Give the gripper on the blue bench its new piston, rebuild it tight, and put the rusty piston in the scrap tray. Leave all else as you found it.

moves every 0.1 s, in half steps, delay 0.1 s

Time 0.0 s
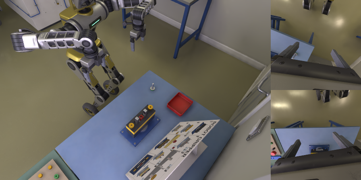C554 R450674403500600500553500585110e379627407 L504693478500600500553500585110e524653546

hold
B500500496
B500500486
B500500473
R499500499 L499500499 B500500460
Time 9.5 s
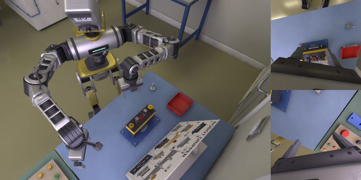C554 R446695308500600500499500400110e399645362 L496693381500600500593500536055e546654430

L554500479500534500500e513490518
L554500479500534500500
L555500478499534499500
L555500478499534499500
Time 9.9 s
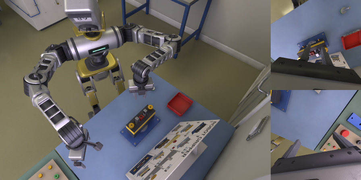C554 R446695308500600500499500400110e399645362 L507693377500600500599500511035e549653434

L554502479500534500500
L549504480500534500500
L538516485500534500500
L525528489499532499500
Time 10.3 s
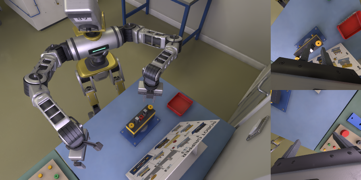C554 R446695308500600500499500400110e399645362 L518693372500600500599500486035e550654435

L512532495499526499500
L504526499500518500500
L500514500
L500506500500502500500
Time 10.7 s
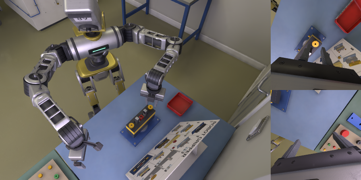C554 R446695308500600500499500400110e399645362 L521699371500600500595500469035e551658435

hold
hold
L499508501500502500500
L497516503500504500500
L499528501
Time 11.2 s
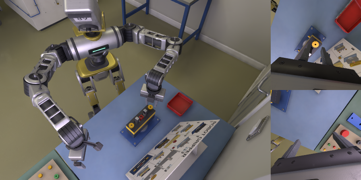C554 R446695308500600500499500400110e399645362 L521700371500600500595500468035e552658436

L499536499
L500534500
L499526501
L500514500
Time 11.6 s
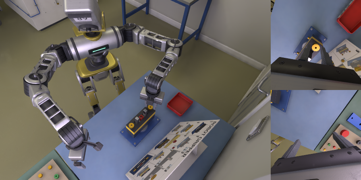C554 R446695308500600500499500400110e399645362 L520708372500600500594500467035e552662436

L500506500501500499479
hold
hold
hold
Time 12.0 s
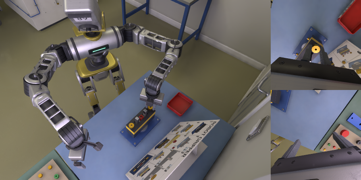C554 R446695308500600500499500400110e399645362 L520709372500600500594500467027e552663436

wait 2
L500500500500452500500
L500500500500402500500
L500500500499382499500
L500500500499380499500e501488504
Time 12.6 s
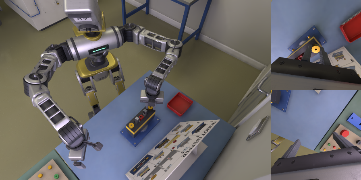C554 R446695308500600500499500400110e399645362 L520709372500600501600500502027e552662436

L500500500500380500500
L500500500500380500500
L500500500500380500500
L500500500500380500500
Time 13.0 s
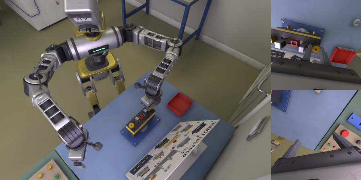C554 R446695308500600500499500400110e399645362 L520709372500600500561500579027e552661436

L500500500500380500500
L500500500500380500500
L500500500500380500500
L500500500500380500500e500486503
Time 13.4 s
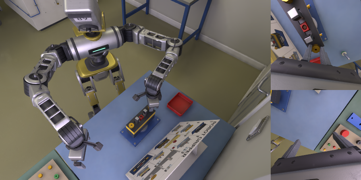C554 R446695308500600500499500400110e399645362 L520709372500600500476500597027e552660436

L500500500500380500500
L500500500500380500500
L500500500500380500500
L500500500500380500500
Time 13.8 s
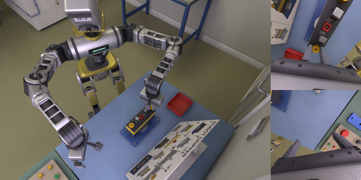C554 R446695308500600500499500400110e399645362 L520709372500600500409500542027e552658436

L500500500500380500500
L500500500500380500500
L500500500500380500500
L500500500500380500500
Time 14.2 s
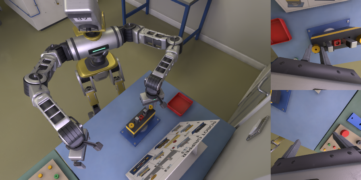C554 R446695308500600500499500400110e399645362 L520709372500600500416500446027e552657437

L500500500500380500500
L500500500500380500500e497486500
L500500500500380500500
L500500500500380500500
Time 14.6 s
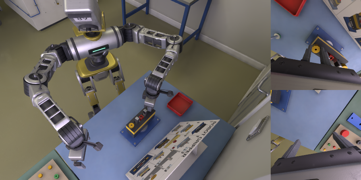C554 R446695308500600500499500400110e399645362 L520709372500600500479500402027e552656437

L500500500500380500500
L500500500500390500500
L500500500500430500500
L500500500500482500510
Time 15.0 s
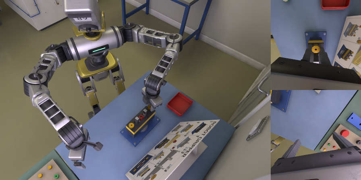C554 R446695308500600500499500400110e399645362 L520709372500600500561500421027e551654437

L500500500500546500508
L500500500500596500500
L500500500500616500500
L500500500500618500500e501502501
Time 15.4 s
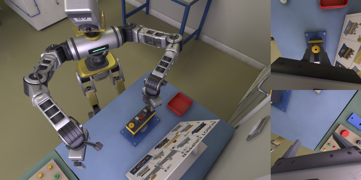C554 R446695308500600500499500400110e399645362 L520709372500600500540500408027e552655437

L500500500500620500500
L500498500500620500500
L500500500500620500500
L500500500500620500500
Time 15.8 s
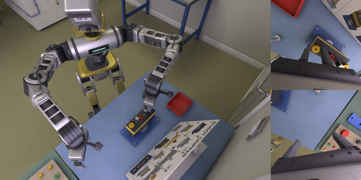C554 R446695308500600500499500400110e398645362 L520709372500600500453500412035e552656437

L500502500500620500500
L500500500500620500500
L500500500500620500500
L500500500500620500500
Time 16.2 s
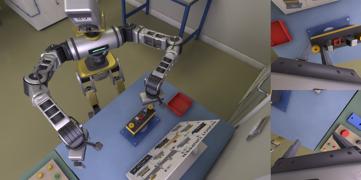C554 R446695308500600500499500400110e399645362 L520709372500600500402500481035e552658436

L500500500500620500500e500500500
L500500500500620500500
L500500500500618500500
L500502500500618500500
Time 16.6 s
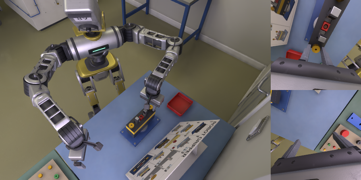C554 R446695308500600500499500400110e399645362 L520709372500600500432500573035e552659436

L500500500500620500500
L500500500500620500500
L500500500500620500500
L500500500500620500500
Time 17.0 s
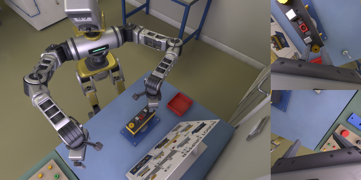C554 R446695308500600500499500400110e399645362 L520709372500600500503500600035e552661436

L500500500500620500500
L500500500500620500500e500498500
L500500500500620500500
L500500500500612500500
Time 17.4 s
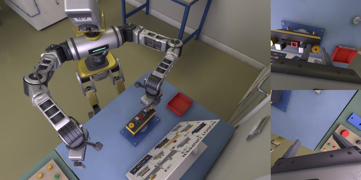C554 R446695308500600500499500400110e398645362 L520709372500600500586500551035e552661436

L500500500501570499500
L500500500500516500479
L500500500500454500500
L500500500500406500500
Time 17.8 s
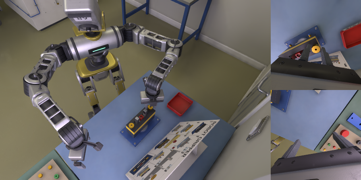C554 R446695308500600500499500400110e398645362 L520709372500600500599500513032e552662436

L500500500500384500500
L500500500500380500500
L500500500500380500500e500488503
L500500500500380500500
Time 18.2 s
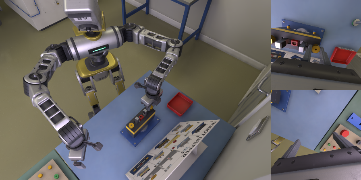C554 R446695308500600500499500400110e398645362 L520709372500600500561500579026e552662436

L500500500500380500500
L500500500500380500500
L500500500500380500500
L500500500500380500500
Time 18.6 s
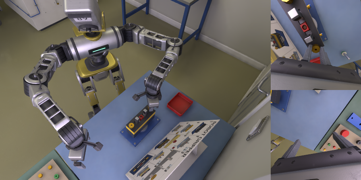C554 R446695308500600500499500400110e399645362 L520709372500600500466500594026e552660436

L500500500500380500500
L500500500500380500500
L500500500500380500500
L500500500500380500500e500488503
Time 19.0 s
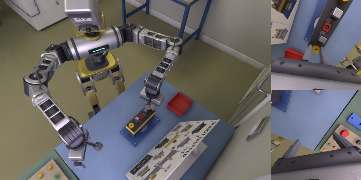C554 R446695308500600500499500400110e399645362 L520709372500600500409500542026e552659436

L500500500500380500500
L500500500500380500500
L500500500500380500500
L500500500500380500500
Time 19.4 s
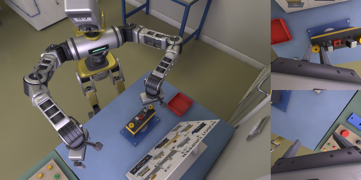C554 R446695308500600500499500400110e399645362 L520709372500600500410500456026e552657436

L500500500500380500500
L500500500500380500500e497486500
L500500500500380500500
L500500500500380500500
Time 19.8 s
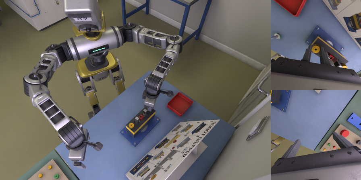C554 R446695308500600500499500400110e399645362 L520709372500600500479500402026e552655437

L500500500500380500500
L500500500500388500500
L500500500500430500500
hold
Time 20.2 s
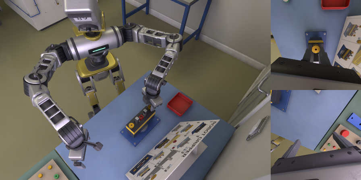C554 R446695308500600500499500400110e398645362 L520708372500600500561500421026e551654437

L500500500500496500500
hold
hold
L500500500500550500510
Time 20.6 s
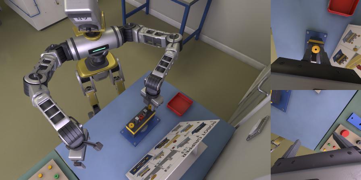C554 R446695308500600500499500400110e398645362 L520708372500600500570500428026e551654437

L500500500500600500509
L500500500500618500500
L500500500500620500500
L500500500500620500500e500502500
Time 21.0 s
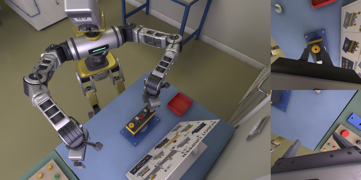C554 R446695308500600500499500400110e398645362 L520708372500600500519500402035e552655437

L500500500500620500500
L500500500500620500500
L500500500500620500500
L500500500500620500500
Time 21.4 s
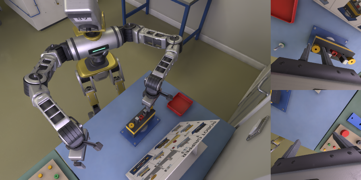C554 R446695308500600500499500400110e399645362 L520708372500600500427500432035e552657436

L500500500500620500500
L500500500500618500500
L500500500500618500500
L500502500500620500500
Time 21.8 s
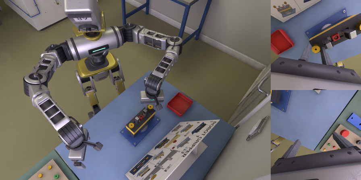C554 R446695308500600500499500400110e399645362 L520708372500600500401500514035e552659436

L500500500500620500500e500500500
L500500500500620500500
L500498500500620500500
L500500500500620500500
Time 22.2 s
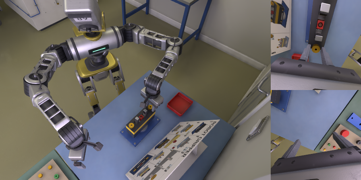C554 R446695308500600500499500400110e399645362 L520708372500600500440500580035e552659436

L500500500500620500500
L500500500500620500500
L500500500500620500500
L500502500501620499500
